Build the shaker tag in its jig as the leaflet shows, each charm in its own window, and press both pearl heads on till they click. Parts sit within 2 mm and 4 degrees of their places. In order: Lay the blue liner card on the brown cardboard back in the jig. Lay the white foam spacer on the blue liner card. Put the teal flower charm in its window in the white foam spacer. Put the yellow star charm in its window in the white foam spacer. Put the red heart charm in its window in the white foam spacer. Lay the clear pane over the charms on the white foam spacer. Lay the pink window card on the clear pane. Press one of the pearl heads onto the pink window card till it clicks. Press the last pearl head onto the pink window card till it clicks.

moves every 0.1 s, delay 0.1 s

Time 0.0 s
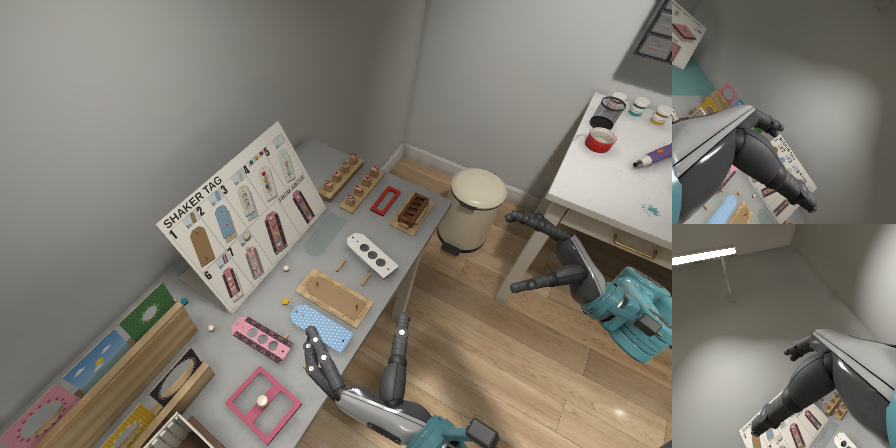C552 R574639343401495509510467594096t515488623i521606624m504606625e657697356 L509626304488494599598484511096t515512623i521394624m504394625e501676227

hold
B502499500
B507497501
B514493503
B521490504
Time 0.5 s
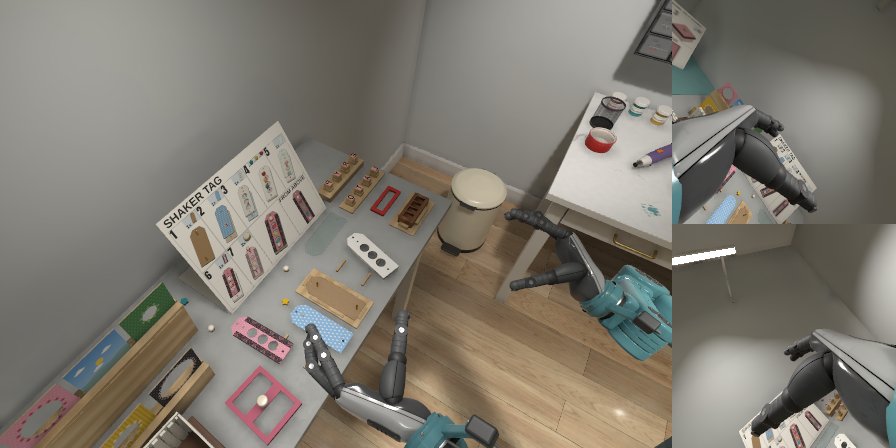C552 R573639345401495509510467594096t515488623i521606624m504606625e657696357 L509626305488494599598484511096t515512623i521394624m504394625e501676228

B528487505
B534484507
B540481508
B546478508
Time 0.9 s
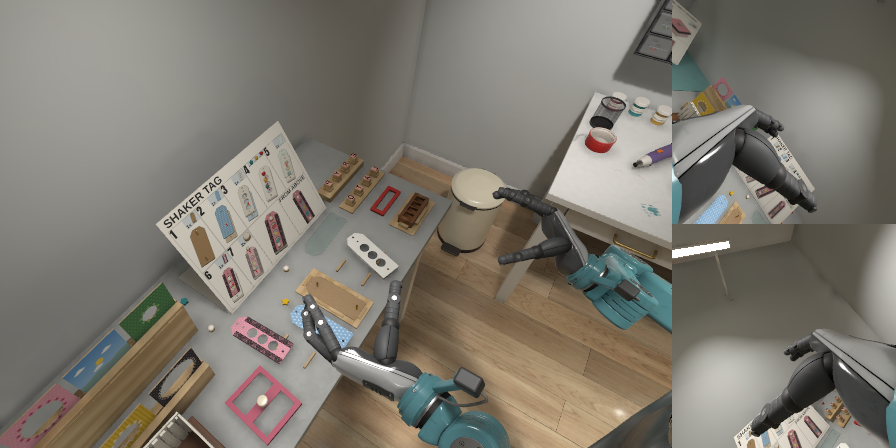C552 R571639358400495507508467594096t515488623i521606624m504606625e655696370 L507626317486494599598484513096t515512623i521394624m504394625e501676238

B550476509
B554475511
B558474511
B561472511
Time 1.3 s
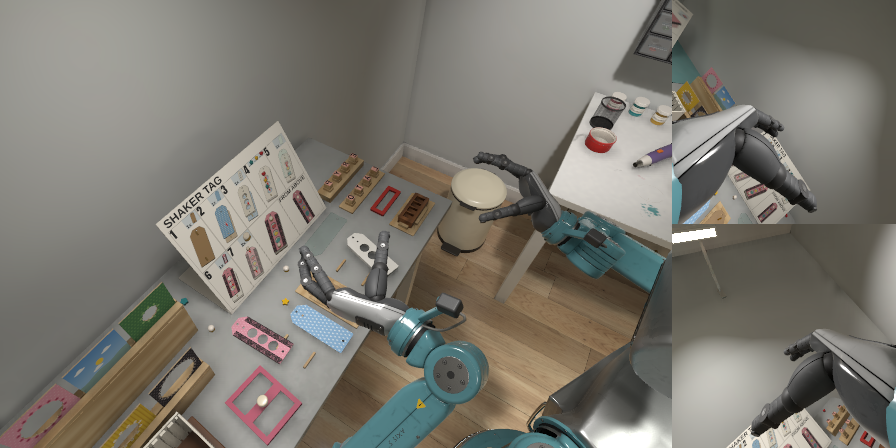C552 R567639381400495504505467594096t515488623i521606624m504606625e651697394 L504626338483494598597484516096t515512623i521394624m504394625e501676258

B562471512
B563470512
B564470512
B564470512
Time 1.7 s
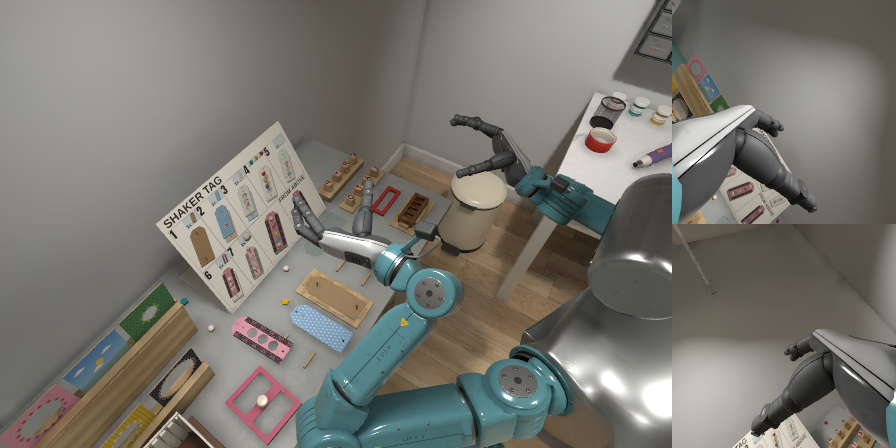C552 R561639409400495500502467594096t515488623i521606624m504606625e644696425 L500626364480494598597484519096t515512623i521394624m504394625e499676283

B563471512
B561472512
B558473511
B555474510
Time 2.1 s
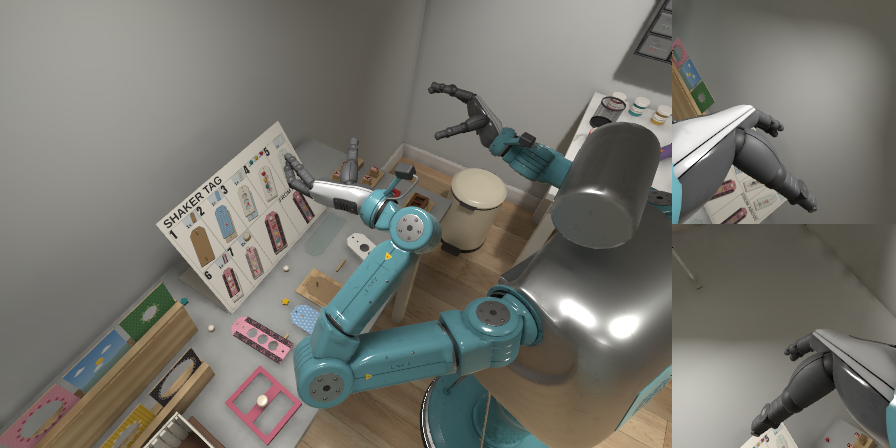C552 R554639436400495497498467594096t515488623i521606624m504606625e636696455 L494626389476494597596484523096t515512623i521394624m504394625e496676308

B551476510
B546479509
B540481508
B535483507
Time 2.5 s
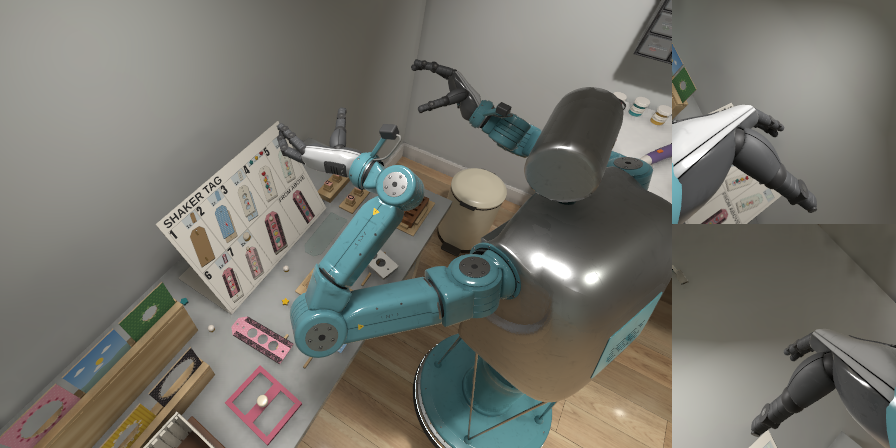C552 R547639457400495494496467594096t515488623i521606624m504606625e629696480 L489626409473494596595484526096t515512623i521394624m504394625e494676329

B529486505
B522490504
B515493503
B508496502
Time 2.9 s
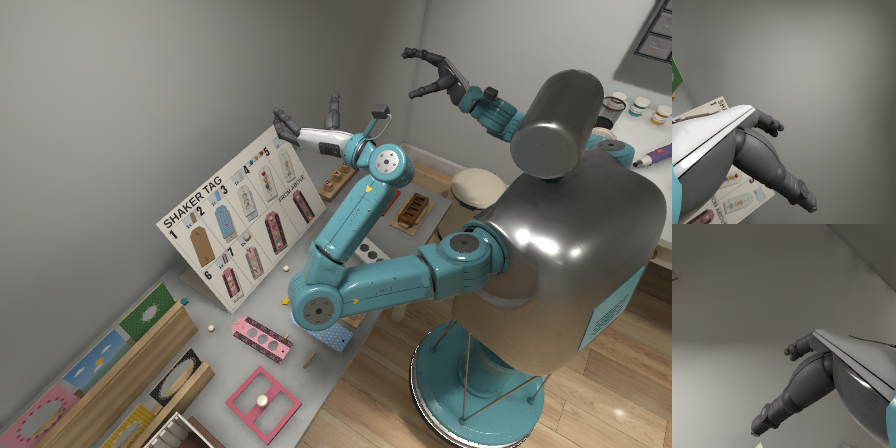C552 R544639469400495492494467594096t515488623i521606624m504606625e625697494 L486626419472494596595484527096t515512623i521394624m504394625e492676341

hold
hold
hold
hold
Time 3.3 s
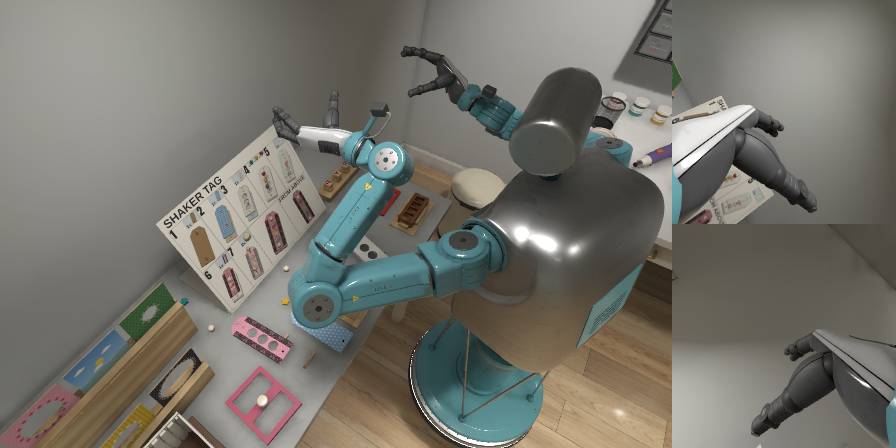C552 R543639470400495492494467594096t515488623i521606624m504606625e624696496 L486626420472494596595484527096t515512623i521394624m504394625e492676342

hold
L500502498497501502500t500496501i500505501m500505500
L500504495494501504500t500490501i500510501m500511500
L500507492490502506500t500489501i500512501m500512500
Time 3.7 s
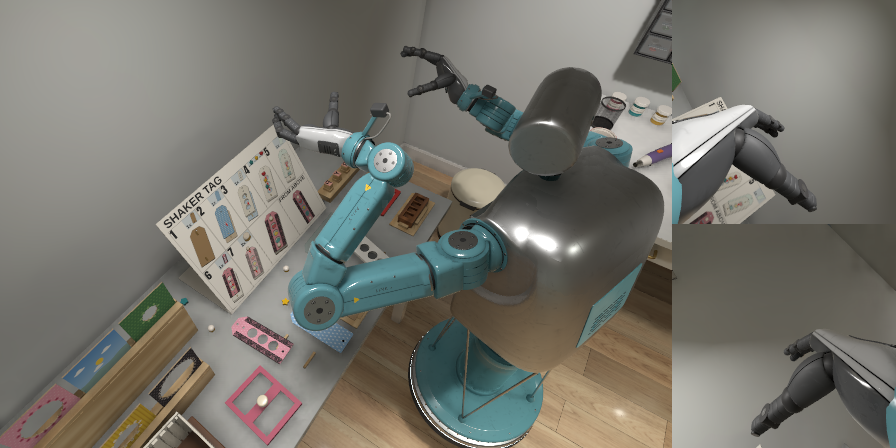C552 R543639470400495492494467594096t515488623i521606624m504606625e624697496 L486627420472497596595486527096t515510624i521397625m504396625e492676341

L500509491487503508500t500488500i500512500m500512500
L501510491485504510500t500496500i500502500m500501500e534472437
L502510491485504510500i500500499m500501500e544464433
L502510490485504510500t500496500i500503500m500504500e543470449
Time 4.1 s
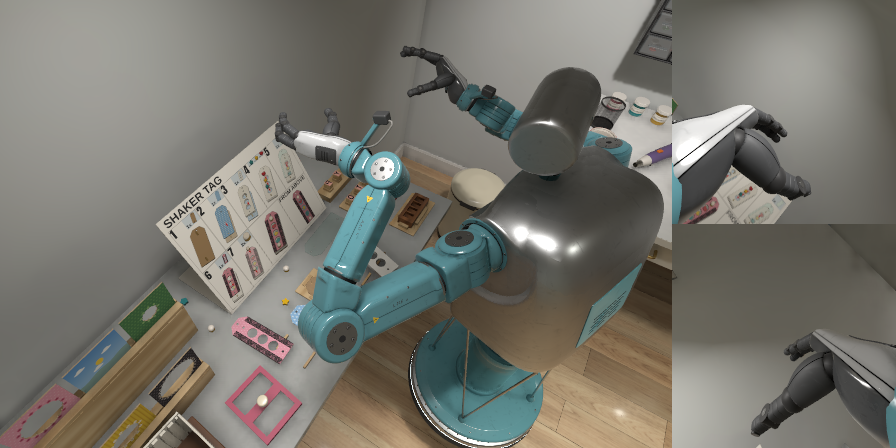C552 R543639470400495492494467594096t515488623i521606624m504606625e624697496 L486631416476512596597503524076t515498624i521408626m504407625e500671324

L501511489485504510500t500483500i500510500m500507500e535484465
L500512490484504510500t500499500i500503500m500501500e529490474
L500511489484504510500t500498500i500502500m500501500e525493480
L501511490484504510500t500505500i500498500m500501500
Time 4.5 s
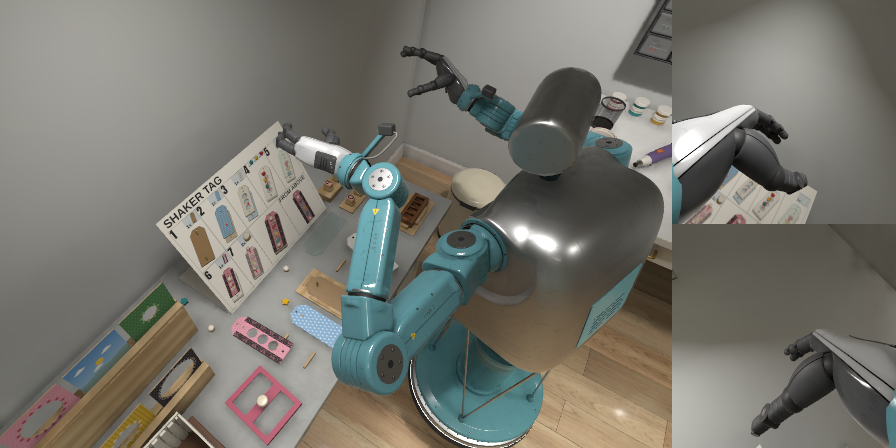C552 R543639470400495492494467594096t515488623i521606624m504606625e624697496 L487637412478530593596522516063t515491625i521414625m504411625e515662307

L501511490484504510500
L501511491484504510500
L501511491484504510500
L501511491485504510500
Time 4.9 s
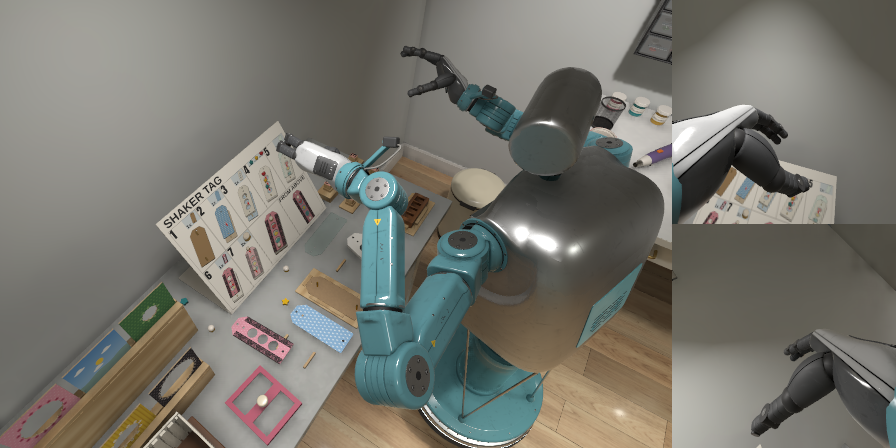C552 R543639470400495492494467594096t515488623i521606624m504606625e624697496 L488642407477548585592538503066t515494625i521413625m504412625e524660301

L501512491485504510500
L501512491484504510500
L502512491484504510500
L502513490484505510500
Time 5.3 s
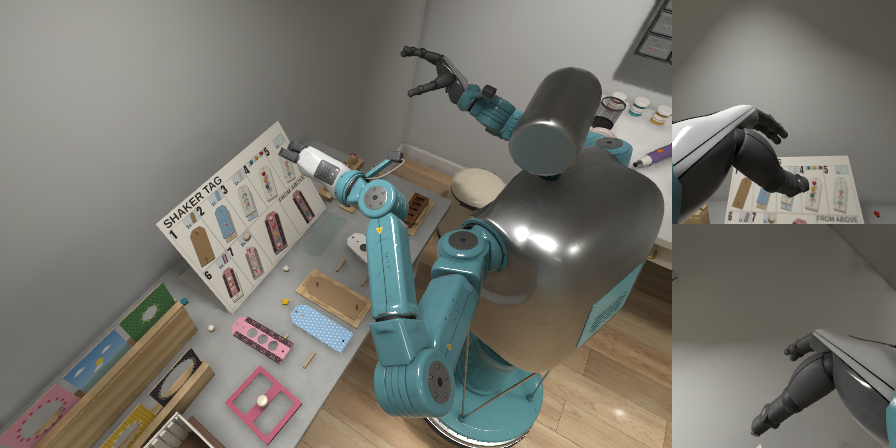C552 R543639470400495492494467594096t515488623i521606624m504606625e624697496 L488648403474563573586550488066t515494625i521413625m504412625e531658298

L502514490485505510500
L501514490485506510500
L501514490485506509500
L501515489485507509500
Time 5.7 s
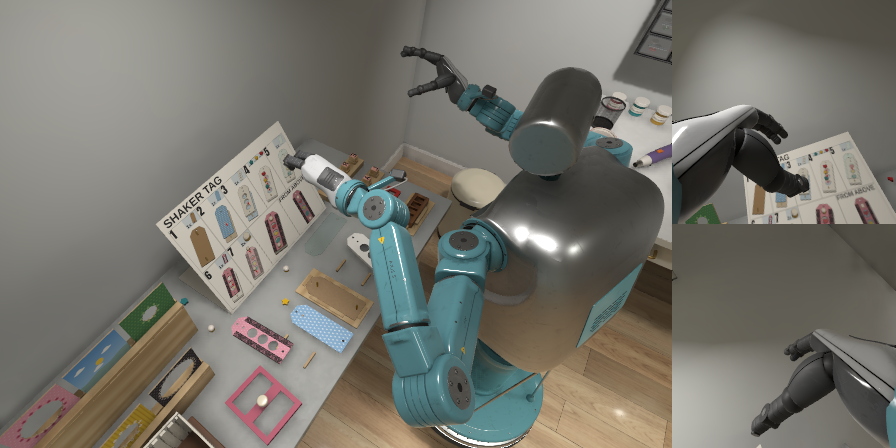C552 R543639470400495492494467594096t515488623i521606624m504606625e624697496 L488654398469574560576557469066t515494625i521413625m504412625e538658295

L502516489485508509500
L502516489485508509500
L502517489485509508500
L501518489485510508500
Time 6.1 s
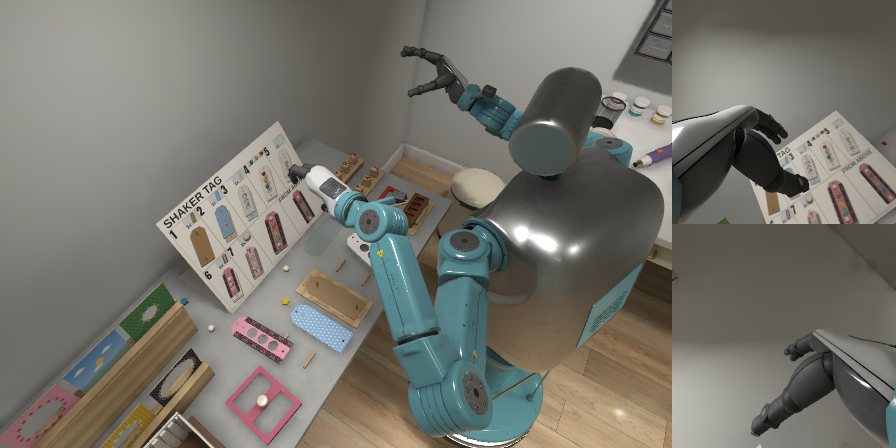C552 R543639470400495492494467594096t515488623i521606624m504606625e624696496 L489661393465581547564557448066t515494625i521413625m504412625e543659292

L501519488486511507500
L501520487486512507500
L501521487487513506500
L501521487487513505500
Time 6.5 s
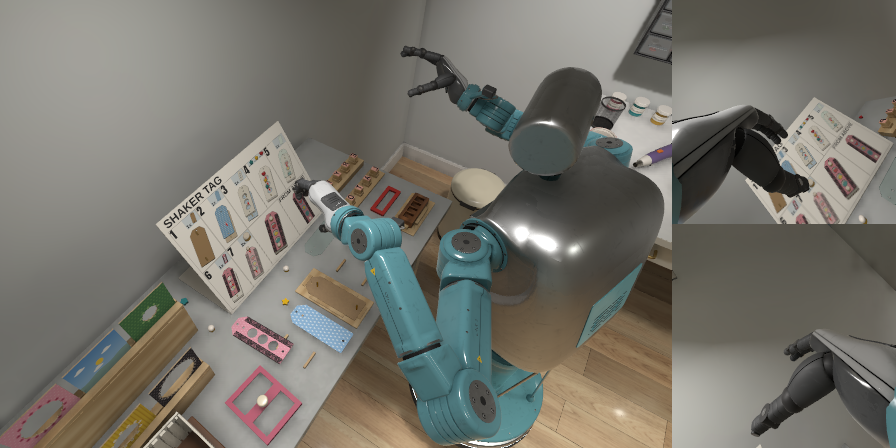C552 R543639470400495492494467594096t515488623i521606624m504606625e624696496 L490670388463586536547551428066t515494625i521413625m504412625e547663291

L501522487487514504500
L501522486488515502500
L501522486489516501500
L501522487489516500500
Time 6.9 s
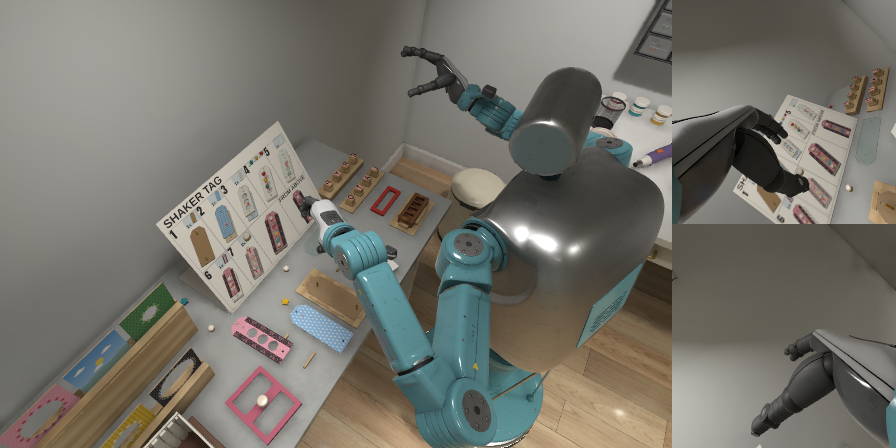C552 R543639470400495492494467594096t515488623i521606624m504606625e624696496 L490679382466590528528539412066t515494625i521413625m504412625e547670290

L500523487489516499500
L500523487490517498500
L500523487491517497500
L500522488492517496500
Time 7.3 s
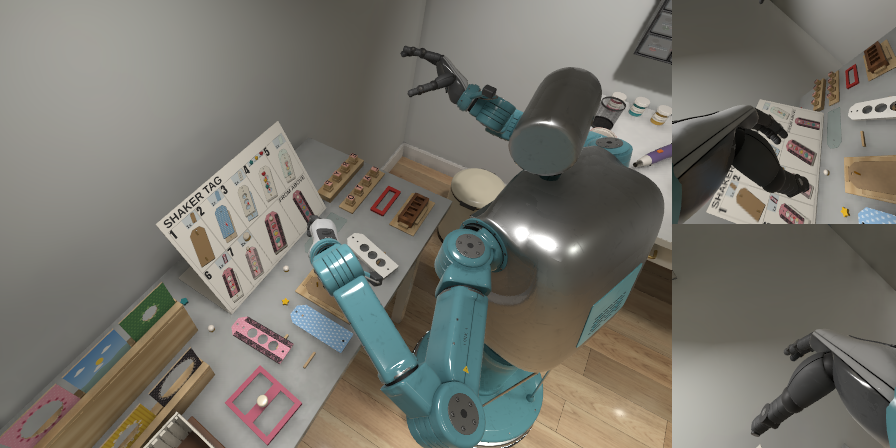C552 R543639470400495492494467594096t515488623i521606624m504606625e624696496 L491689376474594523506525403066t515494625i521413625m504412625e545675290

L500522488492516495500
L500522487492516495500
L500522488491517496500
L500523488491517496500
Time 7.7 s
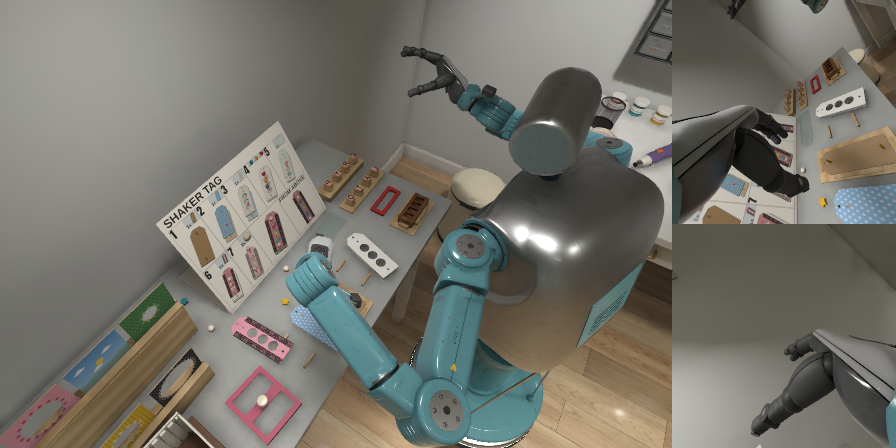C552 R543639470400495492494467594096t515488623i521606624m504606625e624696496 L491699370485597517483514402066t515494625i521413625m504412625e540677292

L500523488492517495500
L500524488492516495500
L500526488492516496500
L500533487492515496500
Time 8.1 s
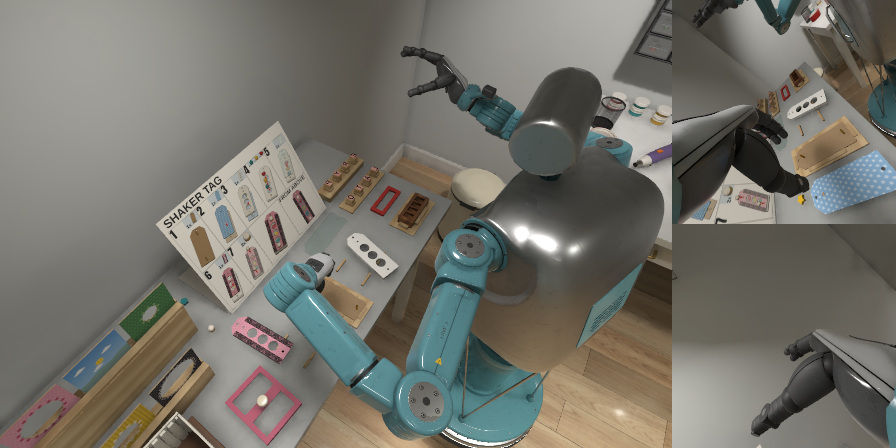C552 R543639470400495492494467594096t515488623i521606624m504606625e624696496 L492709365495600508460505408066t515494625i521413625m504412625e534676294

L500541486493513496500
L501544487495508498500
L501541490
L500532493
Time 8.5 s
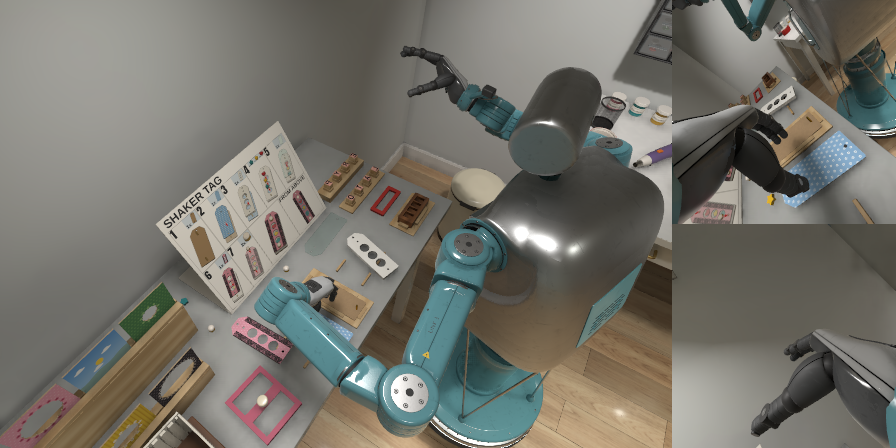C552 R543639470400495492494467594096t515488623i521606624m504606625e624696496 L492726359500600500446500416066t515494625i521413625m504412625e530675296

L500522496500500500500
L500511498
L500504499
hold
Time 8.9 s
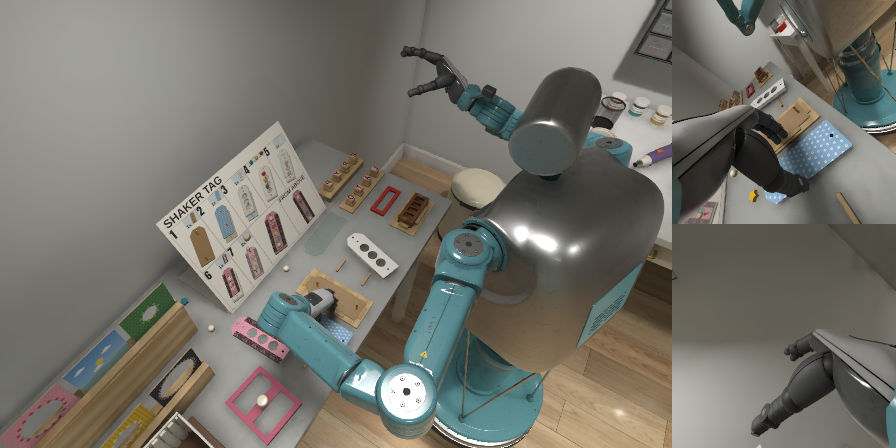C552 R543639470400495492494467594096t515488623i521606624m504606625e624696496 L492734357500600500446500416066t515494625i521413625m504412625e530676296

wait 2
L501501500
L501503500t500493500i500505500m500503500
L500505500t500499500i500502500m500502500
L500506500t500495500i500504500m500502500
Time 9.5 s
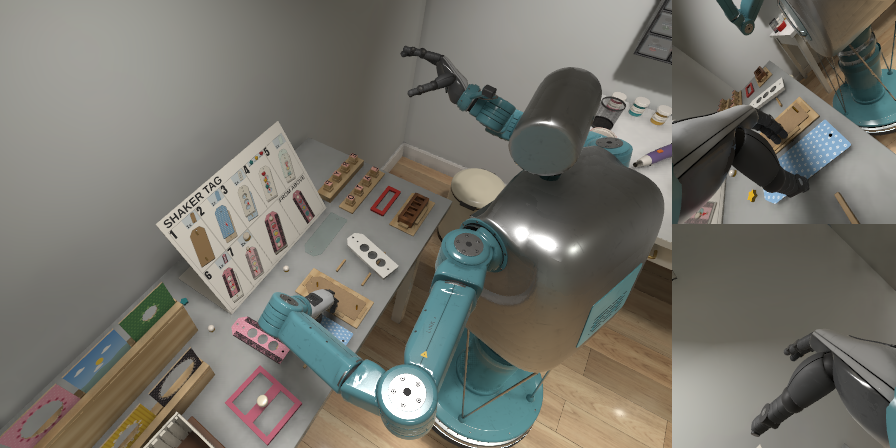C552 R543639470400495492494467594096t515488623i521606624m504606625e624696496 L493735357500600500446500416065t515493625i521413625m504413625e531676296

L500506500t500501500i500499500m500501500
L500505500i500499500
L500505500i500499500
L500505500
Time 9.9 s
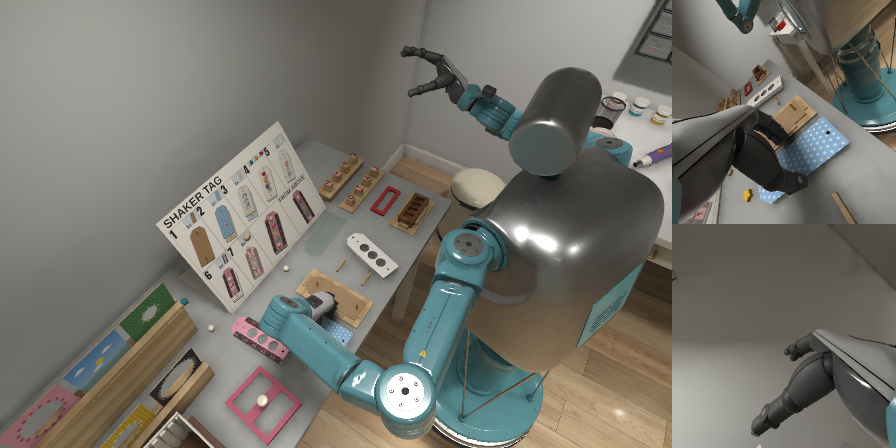C552 R543639470400495492494467594096t515488623i521606624m504606625e624696496 L493737357500600500446500416060t515490625i521415625m504415625e530676296

L500505500
L500504500
hold
hold
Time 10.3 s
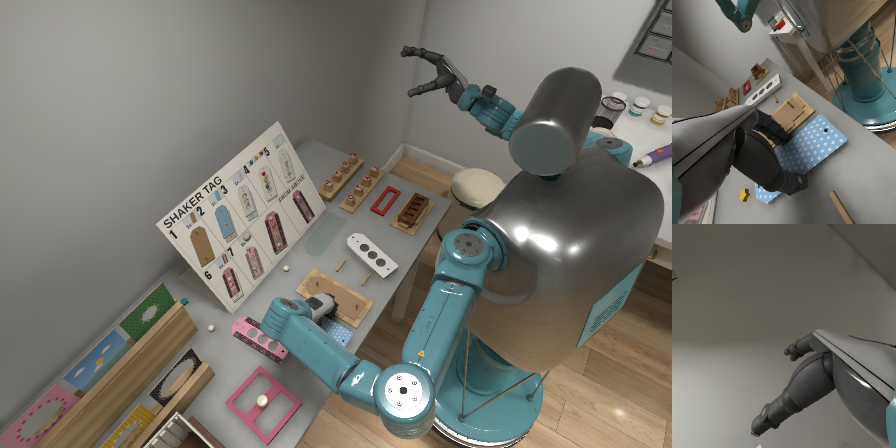C552 R543639470400495492494467594096t515488623i521606624m504606625e624696496 L493739357500600500446500416061t515491625i521415625m504415625e530676296

hold
Lt500497500i500504500m500505500
Lt500496500i500505500
Li500505500m500505500
Lt500496500i500505500m500505500
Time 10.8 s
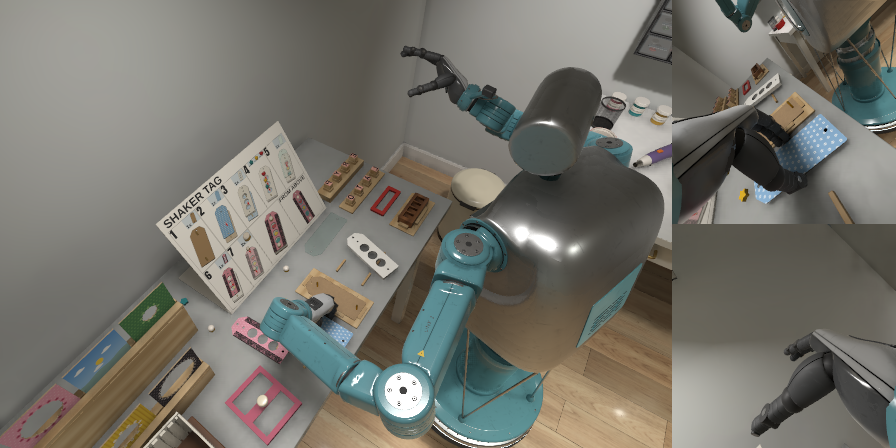C552 R543639470400495492494467594096t515488623i521606624m504606625e624696496 L493739357500600500446500416055t515489625i521419625m504419625e530676296

Lt500496500i500505500m500505500
Li500505500m500505500
Lt500501500i500501500m500501500
Lt500496499i500503499m500502499
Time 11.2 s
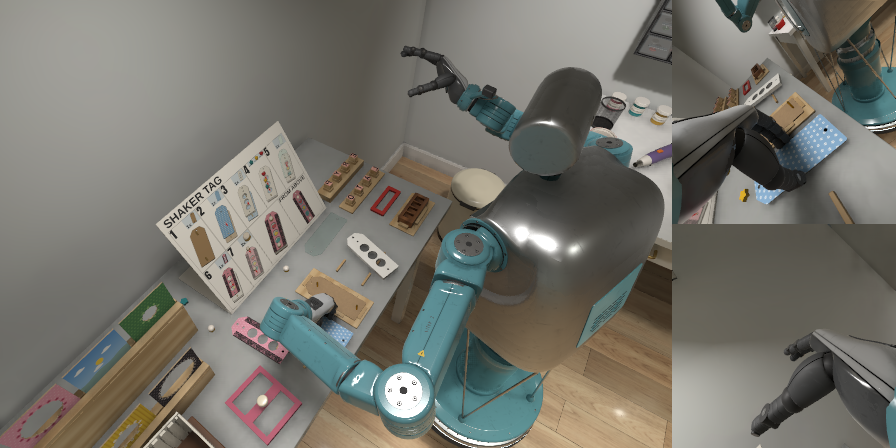C552 R544639470400495492494467594096t515488623i521606624m504606625e624696496 L493739357500600500446500416047t516486625i521424625m504424626e530676296

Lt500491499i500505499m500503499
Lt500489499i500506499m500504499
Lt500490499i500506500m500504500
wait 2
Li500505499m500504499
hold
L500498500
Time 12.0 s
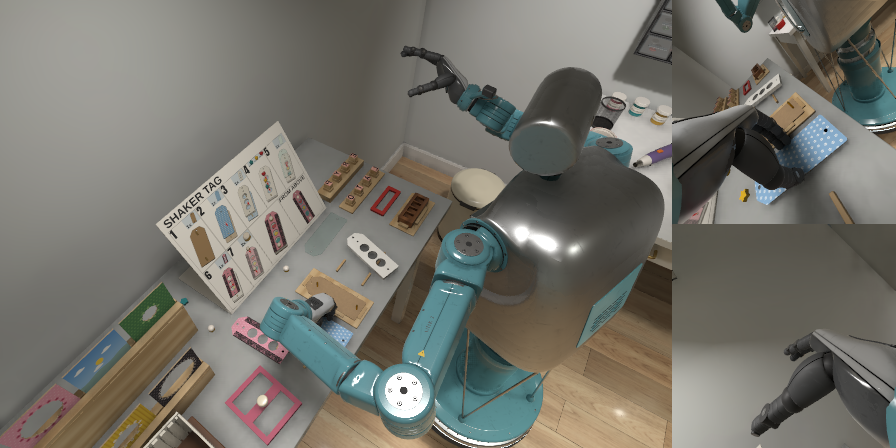C552 R544639470400495492494467594096t515488623i521606624m504606625e624697496 L493739357500600500446500416041t515482624i521427625m504425625e530676296

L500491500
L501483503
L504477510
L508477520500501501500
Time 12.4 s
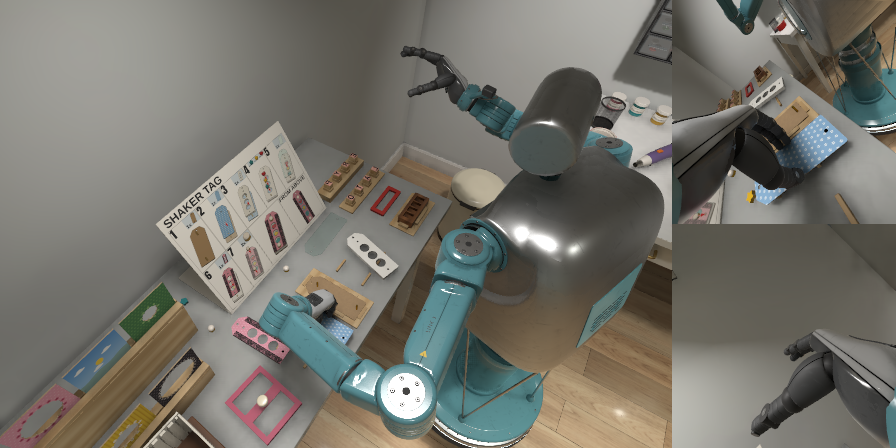C552 R543639470400495492494467594096t515488623i521606624m504606625e624697496 L493734358500600500446500416041t515482624i521427625m504425625e530675296

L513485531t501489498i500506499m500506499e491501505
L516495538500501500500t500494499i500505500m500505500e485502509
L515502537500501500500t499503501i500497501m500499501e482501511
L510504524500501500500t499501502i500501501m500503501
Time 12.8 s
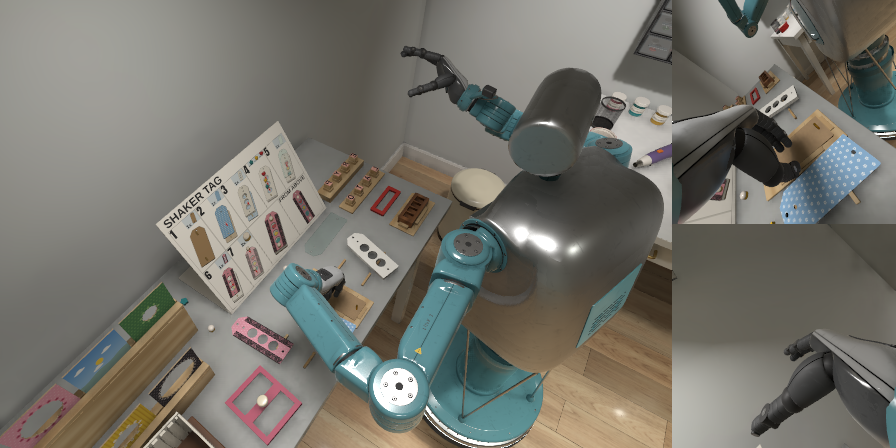C552 R543639470400495492494467594096t515488623i521606624m504606625e624697496 L498729372499600499445499416024t516471623i521434624m504431625e527675298

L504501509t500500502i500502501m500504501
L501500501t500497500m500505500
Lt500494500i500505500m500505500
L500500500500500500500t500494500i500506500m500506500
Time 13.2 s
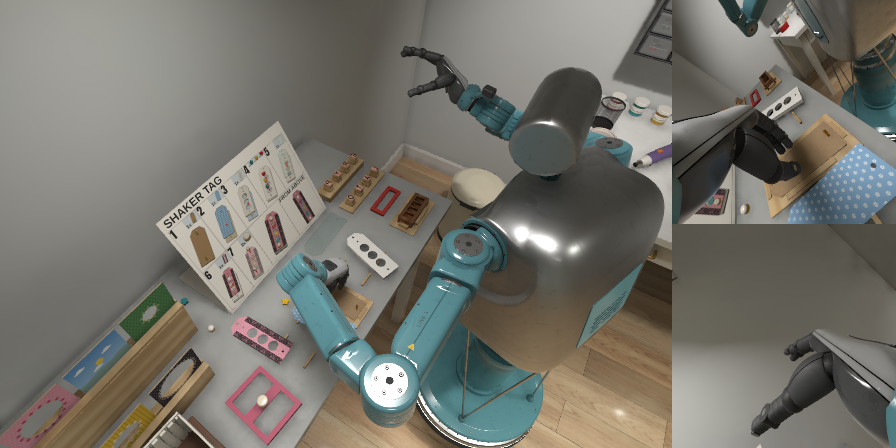C552 R543639470400495492494467594096t515488623i521606624m504606625e624696496 L500730376499600499445499417022t515472624i521435626m504434626e523675300

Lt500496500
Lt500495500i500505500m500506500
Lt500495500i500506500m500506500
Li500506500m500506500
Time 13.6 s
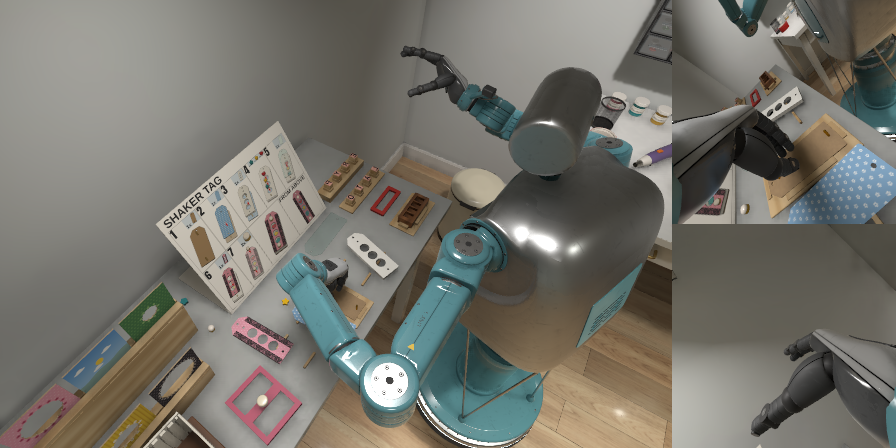C552 R543639470400495492494467594096t515488623i521606624m504606625e624697496 L500730376499600499445499417010t515466625i521441626m504441626e523675300

Lt500495500i500506500m500506500
Lt500502500i500498500m500497500
L498501497500499500500t500508500i500489500m500489500
L496501494t500515500i500481500m500485499
